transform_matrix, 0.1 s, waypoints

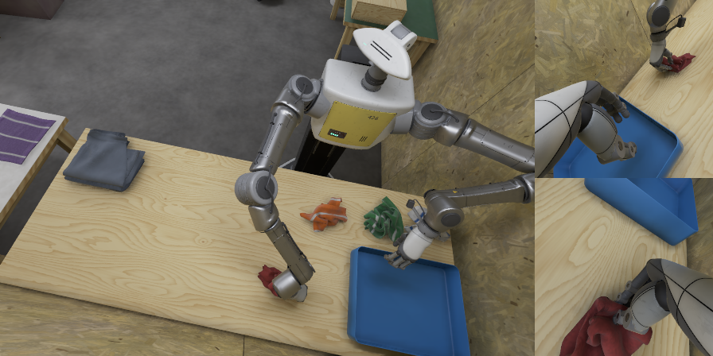R 697 -99 33, -6 -30 -95, 16 94 -31, 6, tips 15 32 135, 26 52 135, 8 55 137, -11 53 132. L 521 225 253, 0 0 -100, -92 39 0, 43, tips 14 -21 134, 25 -80 135, 6 -81 135, -11 -81 131. Base. Camera 759 -263 1150, -43 -1 -90, -19 98 8
right matrix: -0.986 0.157 -0.058 0.697 0.167 0.939 -0.301 -0.099 0.007 -0.307 -0.952 0.033; gripper: 0.006; thumb: 0.015 0.032 0.135; index: 0.026 0.052 0.135; middle: 0.008 0.055 0.137; ring: -0.011 0.053 0.132
left matrix: -0.385 -0.923 0.002 0.521 -0.923 0.385 0.002 0.225 -0.003 -0.002 -1.000 0.253; gripper: 0.043; thumb: 0.014 -0.021 0.134; index: 0.025 -0.080 0.135; middle: 0.006 -0.081 0.135; ring: -0.011 -0.081 0.131
base: 0.000 0.000 0.000

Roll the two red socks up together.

right matrix: -0.987 0.154 -0.054 0.697 0.163 0.939 -0.302 -0.100 0.004 -0.306 -0.952 0.033; gripper: 0.000; thumb: 0.022 0.083 0.109; index: 0.017 0.027 0.121; middle: 0.005 0.038 0.127; ring: -0.011 0.051 0.132
left matrix: -0.393 -0.919 0.000 0.521 -0.919 0.393 0.000 0.223 0.000 0.000 -1.000 0.253; middle: 0.006 -0.080 0.135
base: 0.005 0.030 0.000
